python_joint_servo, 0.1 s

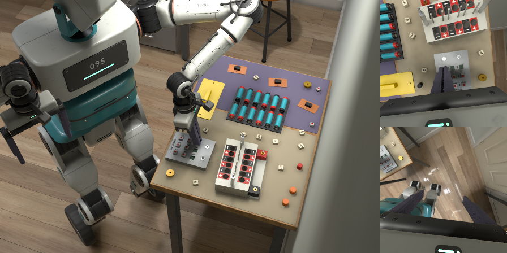R joints 128 63 -83 131 -49 107 -105, 259 -240 293, 0 0 -100, 0 -100 0, 128. L joints 111 44 -126 135 76 -71 126, 348 203 41, 17 11 -98, 57 -82 0, 3. Torso joints 347. Base. Camera 1114 -363 1384, -49 35 -80, 59 80 -2
right.servo_j([2.236, 1.103, -1.457, 2.282, -0.854, 1.876, -1.829])
right.gripper.move(0.128)
left.servo_j([1.940, 0.763, -2.197, 2.363, 1.319, -1.243, 2.207])
left.gripper.move(0.003)
torso.move(0.347)
base.move(0.000, 0.000, 0.000)

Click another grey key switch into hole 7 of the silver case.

right.servo_j([2.236, 1.104, -1.457, 2.284, -0.854, 1.875, -1.829])
left.servo_j([1.941, 0.764, -2.195, 2.363, 1.321, -1.243, 2.205])
left.gripper.move(0.018)
